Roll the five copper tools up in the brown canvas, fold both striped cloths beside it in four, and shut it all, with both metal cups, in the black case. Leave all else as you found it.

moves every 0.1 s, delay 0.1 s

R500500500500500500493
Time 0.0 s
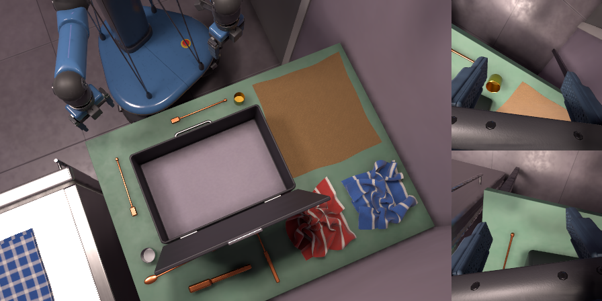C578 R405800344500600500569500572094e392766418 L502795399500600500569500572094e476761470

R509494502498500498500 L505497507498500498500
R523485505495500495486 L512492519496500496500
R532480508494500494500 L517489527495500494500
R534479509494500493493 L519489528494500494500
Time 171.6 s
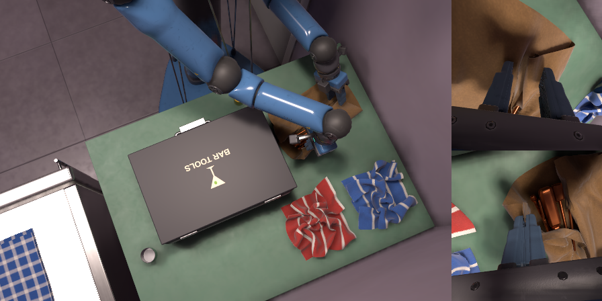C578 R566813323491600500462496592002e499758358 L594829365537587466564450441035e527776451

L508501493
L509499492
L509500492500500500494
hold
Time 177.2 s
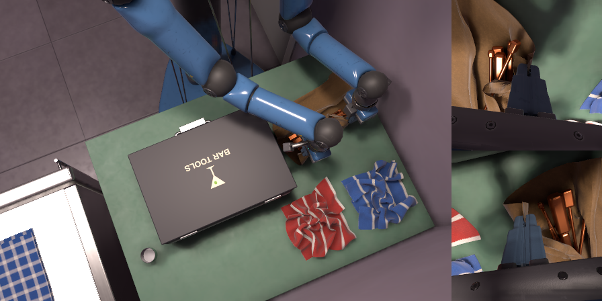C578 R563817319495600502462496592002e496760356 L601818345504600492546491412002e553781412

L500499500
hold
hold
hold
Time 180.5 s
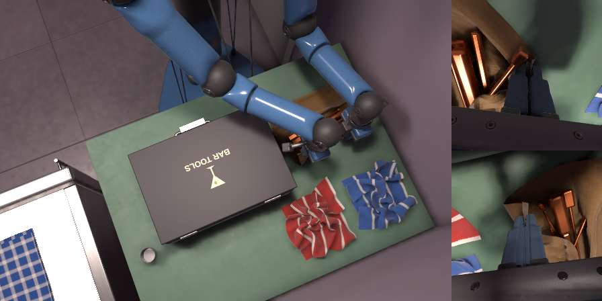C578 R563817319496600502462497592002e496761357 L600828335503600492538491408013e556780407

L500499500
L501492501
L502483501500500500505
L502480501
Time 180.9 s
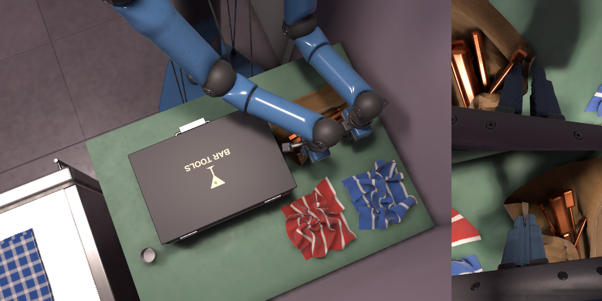C578 R563817319496600502462497592002e496761357 L600826335504600492538491408020e556779407

L502481503500499501500
L500486511500496501500
L498490518501494501500
L497493522502493501500
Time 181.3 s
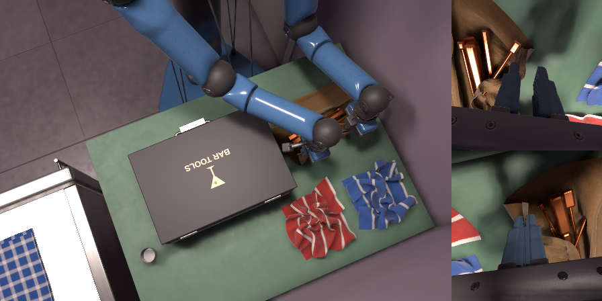C578 R563817319496600502462497592002e496761357 L600818339503600492541492409020e555780409

L498493522502493500503
L497493522502492500500
L497493520501493501500
L499496512501496501500
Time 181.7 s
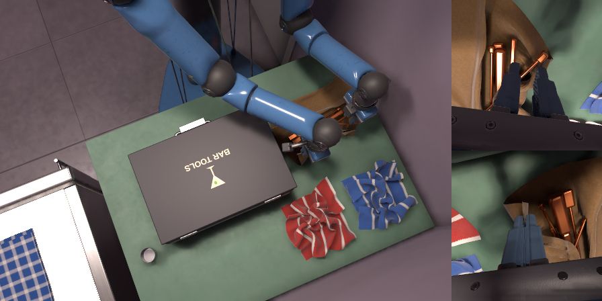C578 R563817319496600502462497592002e496761357 L599815349503600495552494415020e552781414

L500498504
hold
hold
hold
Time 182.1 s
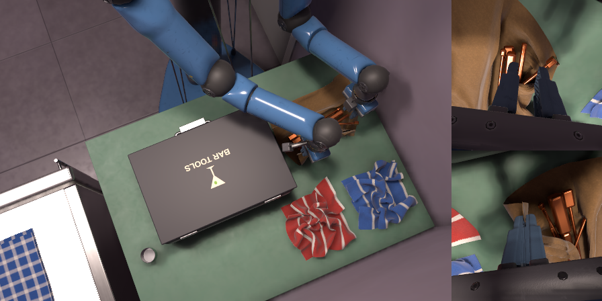C578 R563817319496600502462497592002e496761357 L599814351503600496553495416023e552781414

hold
L499502498500506499500
L499503495501512498500
L499504494501514497500
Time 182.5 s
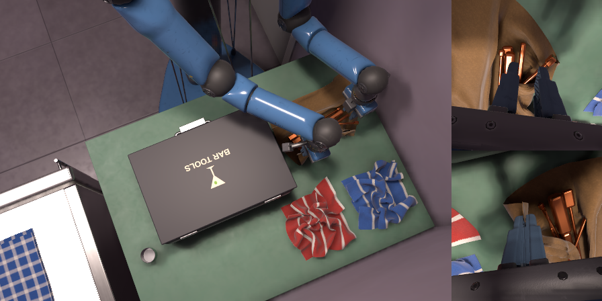C578 R563817319496600502462497592002e496761357 L599815349504600496546495411023e552781414

L499503494501514497500
L499503494501513497500
L499503494501513498500
L499504494501514498500
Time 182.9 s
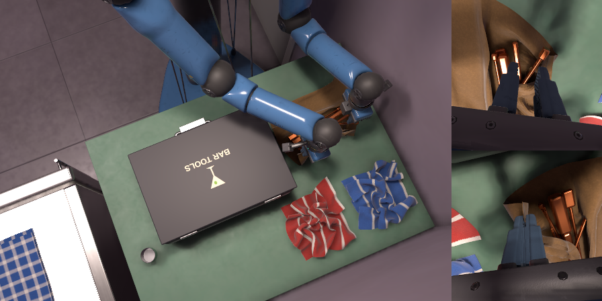C578 R563817319496600502462497592002e496761357 L599817347507600497526495403023e552781413

L499504494501514497500
L499503494501514497500
L499503494501513498500
L499502496501507499500
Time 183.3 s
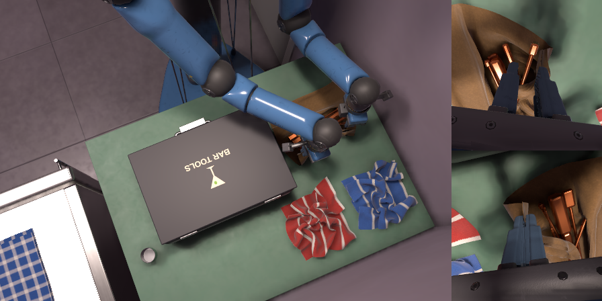C578 R563817319496600502462497592002e496761357 L598819344510599497504496400023e552781412

L500500499500502499500
hold
hold
L500504500
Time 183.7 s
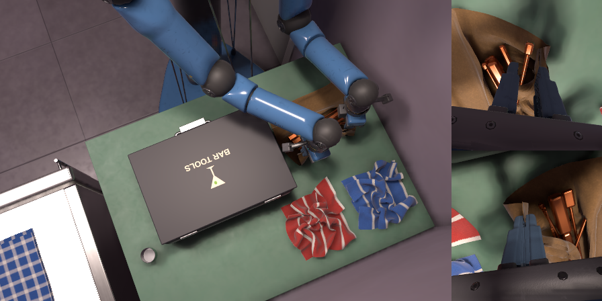C578 R563817319496600502462497592002e496761357 L598819344511599497502496400023e552781412

L501509501
L502511501
L502510501
L501510501
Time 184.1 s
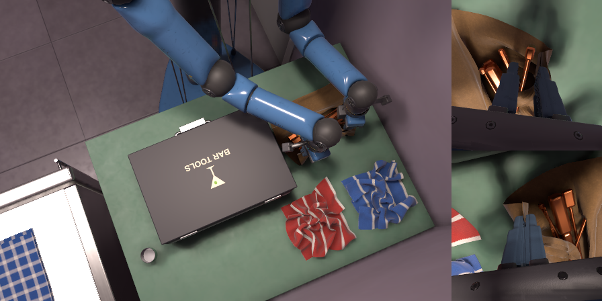C578 R563817319496600502462497592002e496761357 L599823344511599497503496400023e552781413

L501509502
L501505501
L500502501
hold
